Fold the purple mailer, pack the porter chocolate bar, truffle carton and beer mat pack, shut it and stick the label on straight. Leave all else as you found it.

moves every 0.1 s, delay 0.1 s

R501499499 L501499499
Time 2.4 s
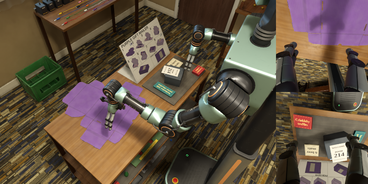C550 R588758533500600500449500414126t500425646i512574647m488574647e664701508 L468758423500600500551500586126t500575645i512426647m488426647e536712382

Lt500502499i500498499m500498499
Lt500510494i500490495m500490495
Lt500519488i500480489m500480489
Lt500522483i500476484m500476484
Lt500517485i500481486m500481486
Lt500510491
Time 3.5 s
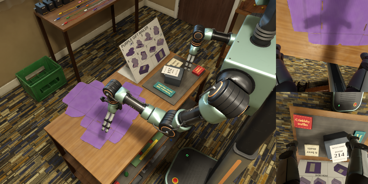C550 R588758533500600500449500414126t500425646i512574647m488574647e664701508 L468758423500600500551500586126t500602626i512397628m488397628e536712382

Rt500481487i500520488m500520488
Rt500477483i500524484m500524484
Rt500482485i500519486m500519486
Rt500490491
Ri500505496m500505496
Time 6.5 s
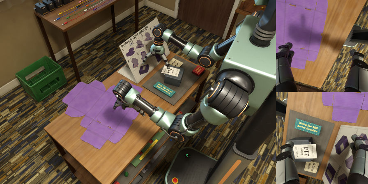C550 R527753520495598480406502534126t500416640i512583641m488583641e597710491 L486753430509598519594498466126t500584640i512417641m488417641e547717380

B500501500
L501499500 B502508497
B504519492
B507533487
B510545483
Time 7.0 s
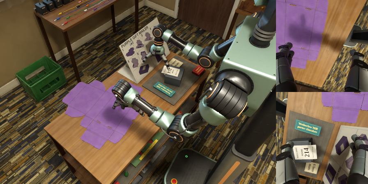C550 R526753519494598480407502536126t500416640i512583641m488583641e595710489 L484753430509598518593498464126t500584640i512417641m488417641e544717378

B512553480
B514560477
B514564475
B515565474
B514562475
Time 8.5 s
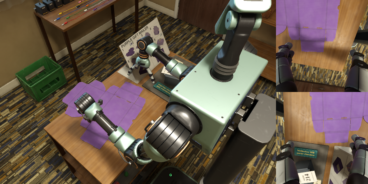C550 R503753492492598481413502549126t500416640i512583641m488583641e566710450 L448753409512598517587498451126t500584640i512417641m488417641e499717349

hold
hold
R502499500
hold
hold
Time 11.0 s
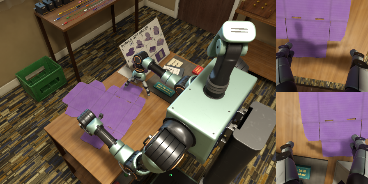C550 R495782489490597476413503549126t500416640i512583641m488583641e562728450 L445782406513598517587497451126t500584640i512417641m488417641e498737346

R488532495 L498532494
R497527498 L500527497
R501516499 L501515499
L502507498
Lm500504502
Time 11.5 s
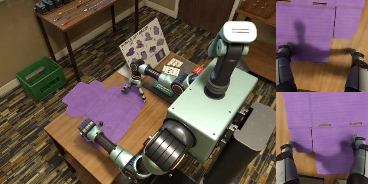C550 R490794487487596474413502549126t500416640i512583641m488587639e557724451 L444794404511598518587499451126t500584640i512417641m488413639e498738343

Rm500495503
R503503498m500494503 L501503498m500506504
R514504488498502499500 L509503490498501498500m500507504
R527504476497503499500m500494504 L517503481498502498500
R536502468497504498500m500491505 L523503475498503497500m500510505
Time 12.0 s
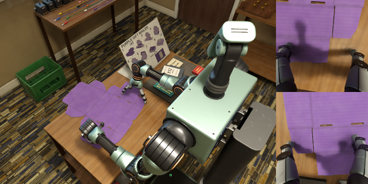C550 R493794484485596475413500550126t500416640i512583641m488588638e560727449 L445795402510598518586500449126t500584640i512417641m488411638e500738341

R537502467498504498500m500489506 L525503474499504497500m500512506
R536502467498504499500m500487507 L524503474499504497500m500513506
R535503469497504499500m500486507 L523503475498503497500m500513506
R534503469496504498500 L522503476498503497500m500513506
R536503468497504498500m500486506 L524504476498504497500m500513507
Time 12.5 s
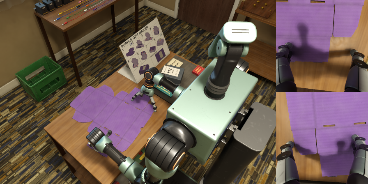C550 R509794469482595474417499556126t500416640i512583641m488587639e579739434 L456795390511598517583500444126t500584640i512417641m488413639e509741330

R536503467497504498500m500485507 L525504475498504497500m500515507
R536503467496504498500m500484507 L525503475498504497500m500516508
R536503467496504498500m500484507 L524503475498504497500m500516507
R536503467496504498500m500484507 L524504475498504496500m500516507
R535503468496504498500m500483507 L524504476498504496500
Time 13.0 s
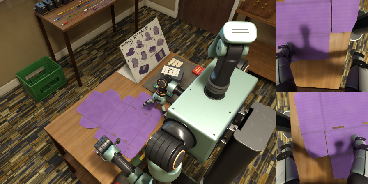C550 R526794453478594474421499562126t500416640i512583641m488586640e597742419 L467795378512598517578501438126t500584640i512417641m488416640e519741318

R535504467496504498500m500483507 L524504476498504497500m500516507
R536504467496504498500m500482507 L524504475498504497500
R535503468496504498500m500482508 L523503476497503497500
R523503479496503497500m500481508 L516503484497502496500m500516507
R511504490
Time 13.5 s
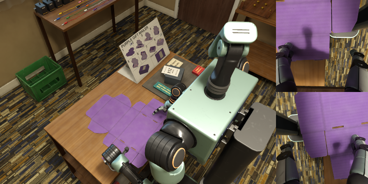C550 R541794438474593474426498567126t500416640i512583641m488584640e616738405 L477794367512598516574501433126t500584640i512417641m488416641e527738305

Rm500482508 Lm500517507
Rm500481508
R504504497 L502505499
R512505491497497496500 L503505500497498496500m500517507
R520505485497496496500 L504505500497497496500
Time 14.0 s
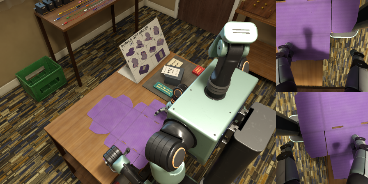C550 R542794437474593474426498567126t500416640i512583641m488584641e618737403 L478794367513598516574502433126t500584640i512417641m488416641e528737303

R524504478496500497500m500480508 L503505499497499496500
R522504476495504498500 L501505497497503496500m500517507
R514504482495504498500m500479508 L501505496497504496500
Lm500516507
R503503496m500478508
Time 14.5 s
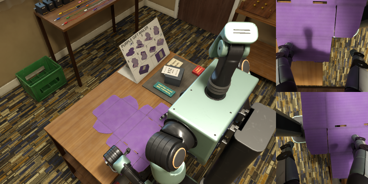C550 R550794429473592473427498568126t500416640i512583641m488585641e627732396 L478794367512598516573502432126t500584640i512417641m488417641e528737303

hold
R503502497t500505503i500496503m500484507 L502504499t500497502i500504502m500513506
R503494497t500513505i500488505 L502495498t500489505i500512505m500515505
R502483497497499498500i500487505m500487506 L501484499498501496500t500489505m500513505
R500475495499492503500t500509502i500488503m500489504 L494473505504506498500t500491503i500509503
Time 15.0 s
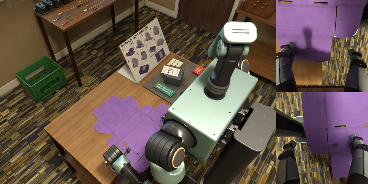C550 R551792429474592472427500568126t500424644i512576645m488576645e627732396 L478793366514598515573500432126t500578643i512424644m488425645e528737303

R497474493502484509500t500503501i500489501m500490501 L486468512511512502500i500510502m500509501
R495482489505475515500t500501500i500488500m500488500 L479474518519519505500t500497500i500514501m500512500
R494490487508469520500t500503500i500489500m500489500 L472482523525525507500t500496500i500513500m500511500
R493495485508466523500t500509500i500489500m500489500 L468487526529528507500t500490500i500512500m500510500
R493496486508466523500t500511500i500488500m500489500 L467487527530528508500t500489500i500505500m500505500
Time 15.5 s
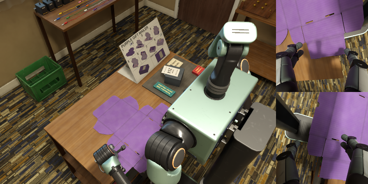C550 R548783424464588468409476535110t500431646i512558647m488559647e631729394 L469780375515591538548527417110t500568645i512442647m488442647e513734294

R493496487508467523500t500510500i500488500m500489500 L467488528530527508500t500490500i500504500m500504500
R493496488508467523500t500509500i500488500m500489500 L467488528530527509500t500493500i500501500m500499500
R493496487509466523500t500508500i500488500m500488500 L466488529530528509500t500496501i500508500m500507500
R493496487509466523500t500509500i500488500m500488500 L467489528529527509500t500501500i500501500m500501500
R492496487508466523500t500510500i500495500m500490500 L469491527528526508500t500497500i500503500m500503500
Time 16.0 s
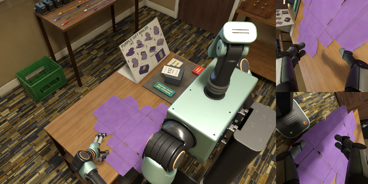C550 R544781417454577455424440475077t500447646i512539647m488542647e634728395 L452774390532565569501572431090t500556646i512450647m488448647e494731296

R493498489508468522500t500510500i500495500m500495500 L472494526525524508500t500498499i500497500m500498500
R495508493505480514500t500510500m500496500 L482503523519518506500
R499519497t500509500 L493513518511511504500
R501522499500499501500t500502499i500496499m500496499 L503522513505505502500
R502520499t500511498i500490498m500489498 L507524509
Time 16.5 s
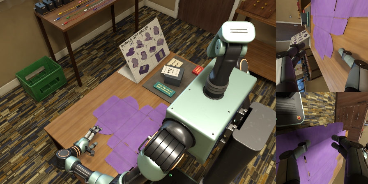C550 R541785413454570445455428447055t500461646i512533647m488533647e630731396 L442775403550544575476590463090t500554645i512447647m488447647e481732319

R502519499t500502500i500499500m500499500 L506517505500500501500
R502518500t500511498i500495499m500495499
R501512500t500498501i500505501m500506501 L500501500
Ri500505501
Rt500493502m500505501
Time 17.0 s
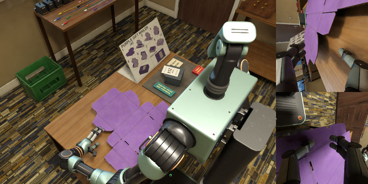C550 R541793413454569445455428447042t500470644i512529646m488530646e628732397 L443781404550544575475590464090t500554645i512447647m488447647e481732324

hold
Rt500495501
hold
hold
L501499499
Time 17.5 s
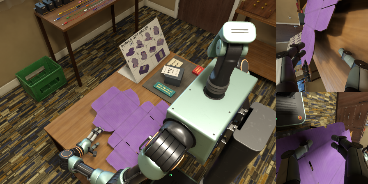C550 R541793413454570445455428447050t500465646i512533647m488533647e628732397 L443781404550544574475590464090t500554645i512447647m488447647e481732324

hold
L507499507500499500500
L518499521
L527499532500498500500
Rt500499500 L530499535
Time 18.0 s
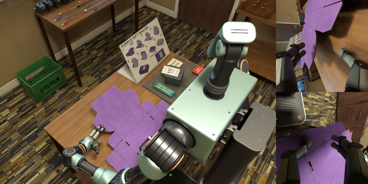C550 R541793412454570445455428447051t500465646i512533647m488533647e628732397 L448781410550544575476590464090t500554645i512447647m488447647e483734325

L530500534500498500500
L530499535500498500500
R500495500t500499500 L523499527500498500500
R500486500 L512499513
R501479499 L503499502
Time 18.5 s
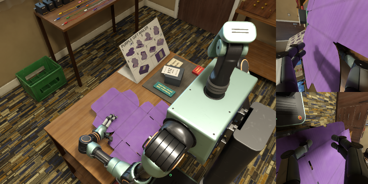C550 R541792413454570445455428447051t500465646i512533647m488533647e628732397 L461781426547544577477590462090t500554645i512447647m488447647e495738334

R500476499t500500499
R494479502500499500500t500501500
R483483508
R470489515500498500500 Lt500500501
R460494521500498500500
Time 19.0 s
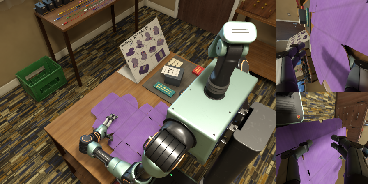C550 R537782415454570445455428446051t500465646i512533647m488533647e626732397 L461781426547544577477590463090t500554645i512447647m488447647e496738334

R453496525500498500500
R455498524500498500500 Lt500499500
R464504519500498500500
R480515510
R493524503
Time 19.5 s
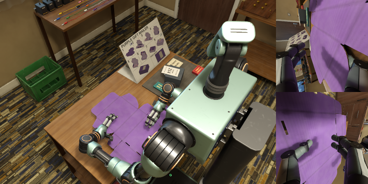C550 R516782426457570443457428445050t500465646i512533647m488533647e603741407 L461781426547544577477590463090t500554646i512447647m488447647e496738334

R500527500
R501523500
R501515499
Rt500486504
R500507496t500482505 Lt500498500
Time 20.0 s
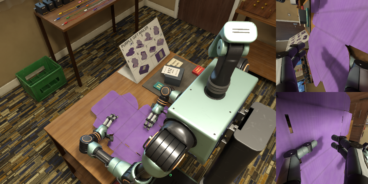C550 R515790428457570443458429444037t500479642i512533647m488533647e600741410 L462781426547544577477590463091t500555645i512447647m488447647e496738334

Rt500478505
Rt500476505 Lt500497500
Rt500473505
Rt500471505
Rt500469504
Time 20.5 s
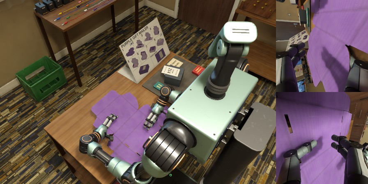C550 R515790427457570444457429444038t500477643i512533647m488533647e600741409 L462781426547543577477590463090t500555645i512447647m488447647e496738334

Rt500467504
Rt500465503 Lt500497501
Rt500464502
Rt500462502 L506498494503504504500
Rt500462501 L516496485508509510500
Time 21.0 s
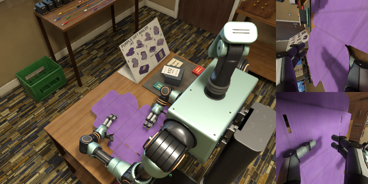C550 R515789427456570444457429444042t500474643i512533647m488533647e600741409 L462781425547543577477590464090t500554646i512447647m488447647e496738334

Rt500461501 L523493479511515513500
Rt500460501 L525489477513520515500
Rt500460500 L524486477514522517500
Rt500459500 L525487477515521518500
Rt500458500 L525490477516519519500
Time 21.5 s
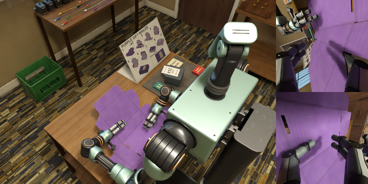C550 R515789427456570444457429444043t500473643i512533647m488533647e600741409 L472776415559540570447585496090t500555646i512447647m488447647e499740327

L526493475517517520500
Rt500458500 L526497475517513519500
Rt500458499 L526501475517510518500
Rt500457499 L523505477515507514500t500496500
L521508480513505511500
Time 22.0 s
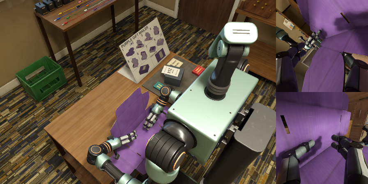C550 R514789426456570444457429444044t500472643i512533647m488533647e600741409 L485773403561540568425557534091t500555646i512447647m488447647e508740314

L514507486509503507500
L506505494t500496500
L493501505494498495500
L481499516486495488500
L473500519482493484500
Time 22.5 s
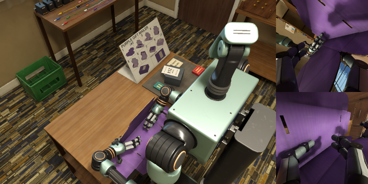C550 R514789426456570444458429444045t500471643i512533647m488533647e600741409 L487774400561538570423551539089t500553645i512447647m488447647e512739308

L470504517481492484500
L469511509483492487500
L469515503486493490500t500499500
L477513500490495494500
Lt500501500
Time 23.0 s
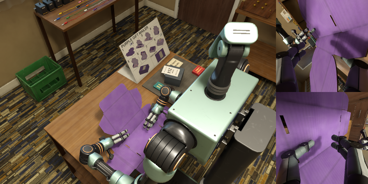C550 R514789426456570444458429444045t500471643i512533647m488533647e600741409 L472779405562543566435575512087t500551645i512447647m488447647e499739319

Lt500502500
L500500502
Lt500502500
L497504492501500501500
L494508479501499502500
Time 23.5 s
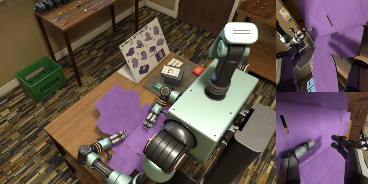C550 R514789426456570444458429444045t500471643i512533647m488533647e600741409 L471779404561544566436576509089t500554646i512447647m488447647e497739320

L498502477496496500500
L508488486489492498500
L516479499484487494500
L520477510482482491500
L522480519482479490500
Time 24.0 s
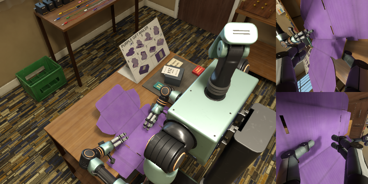C550 R514788426456570444457429444045t500471643i512533647m488533647e600741409 L474776397554552566439578488091t500556645i512447647m488447647e501738309

L521484525485479490500t500498500
L519490529489480491500
L516497532494482493500t500497500
L513505532499487498500
L510511531503491501500
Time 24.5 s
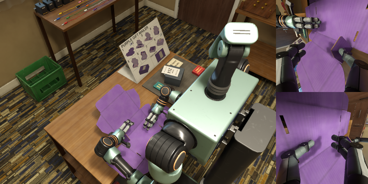C550 R514788426456570444458429444045t500471643i512533647m488533647e600741409 L483771410538559571461580454091t500555645i512447647m488447647e518741315

L505510522503495502500
L502506511
hold
hold
hold
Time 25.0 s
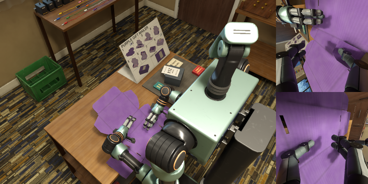C550 R514788426456570444458428444045t500471643i512533647m488533647e600741409 L485773417532558575462580455089t500553645i512447647m488447647e527741323

Lt500500501
L499501503
L498501504
L498502504t500501500
hold
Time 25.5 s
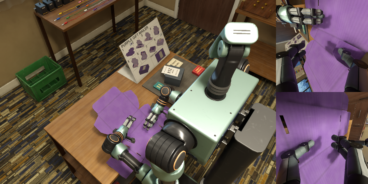C550 R514788426456570444458428444045t500471643i512533647m488533647e600741409 L485773417532558575462580455089t500553646i512447647m488447647e527741323

L499501503
hold
Lt500501499
L499500501
L509494489498495496500
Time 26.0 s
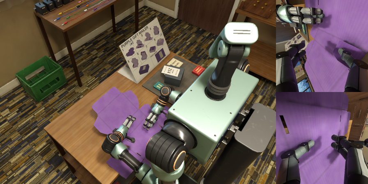C550 R514788426456570444458428444045t500471643i512533647m488533647e600741409 L485774418532558575462580455089t500554646i512447647m488447647e527741324

L523486471496489491500t500501500
L535486458495486490500
L540492456497487493500
L542500458499489496500
L543507458500490498500
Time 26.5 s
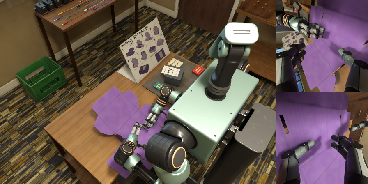C550 R514788426456570444458429444045t500471643i512533647m488533647e600741409 L500769400524558577481581445090t500555645i512447647m488447647e542736307

L542510460500491499500t500499500
L543511459501491499500
L539518464501492499500
L533528470500494500500
L524538480
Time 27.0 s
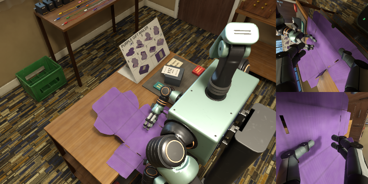C550 R514788426456570444458428444045t500471643i512533647m488533647e600741409 L521775379513557581491582444090t500554645i512447647m488447647e566711286

L515543491500499500500
L500531507
L487512521
L484494526
L489481523
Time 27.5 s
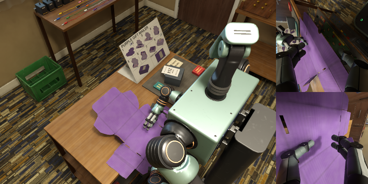C550 R514788426456570444458429444045t500471643i512533647m488533647e600741409 L523789380511557582492582444090t500554645i512447647m488447647e568712289

L492472518
L490467517
L484469519
L477475521t500494501
L473484523
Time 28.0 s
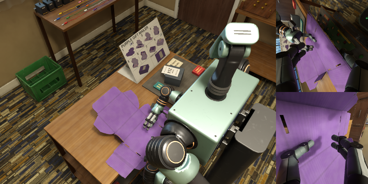C550 R514788426456570444458429444046t500470643i512533647m488533647e600741409 L518776387511557581492582443094t500558645i512447647m488447647e572714297

L470492525t500493502
L471500525t500491502
L475508523t500491502
Rt500460499 L484508517t500491501
L491504510
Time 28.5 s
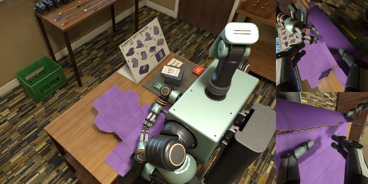C550 R514788427455570444458429444046t500470643i512533647m488533647e600741409 L506775397512558581493582443090t500554646i512447647m488447647e562725304

hold
Lt500498500
Rt500461500 Lt500499500
L500494496501502500500t500501500
L504486485501504499500t500502500
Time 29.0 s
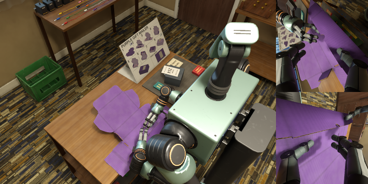C550 R514788427455570444458429444046t500470643i512533647m488533647e600741409 L505775398511558581493582443085t500550646i512447647m488447647e560726305

L499482477500503494500t500503500
Rt500461500 L489482475500499486500t500503500
L481482477500496481500t500503500
L474485481499494477500
L469490485497493473500t500502499
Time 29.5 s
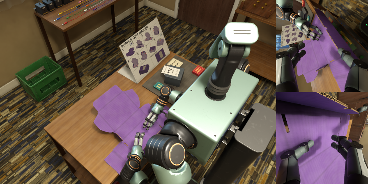C550 R514788427456570444458429444046t500470643i512533647m488533647e600741409 L502766386523554581510581443089t500553646i512447647m488447647e542723282

L462495490495492469500
L453502498492491464500
Rt500462500 L446508506490490461500
L443511510489490458500
L446512512487490458500t500499500
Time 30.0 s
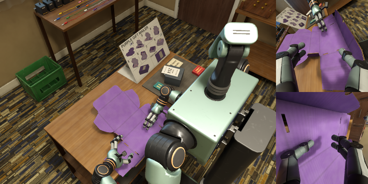C550 R514788427456570444458429444046t500470643i512533647m488533647e600741409 L479766383541545579562550440090t500555645i512447647m488447647e507722276

L454514513485490458500
L462518515482490458500
L473521518478490458500
L481523520476491458500
L487523522475492459500
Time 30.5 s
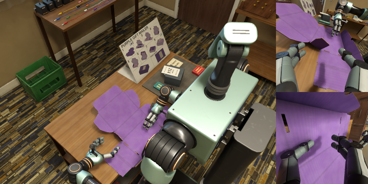C550 R514788427456570444458429444046t500470643i512533647m488533647e600741409 L459774390557531576582473450090t500554645i512447647m488447647e492733303

L494521523478493465500
L505515527484495476500
Rt500463501 L516510530491497486500
L523505533496499495500
L527503534
